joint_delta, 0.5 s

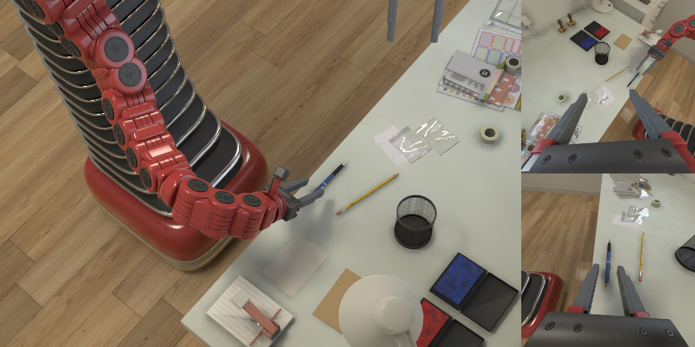R joints -2 14 13 14 75 -35 94, 625 -47 41, 5 80 -59, 100 -6 0, 34. L joints 79 29 -33 9 37 -36 139, 663 252 297, 32 -56 -77, -74 -66 17, 80. Torso joints 613. Camera 1178 -673 1530, -38 34 -86, 76 64 -9

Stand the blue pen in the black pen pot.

R488499491487475512456500
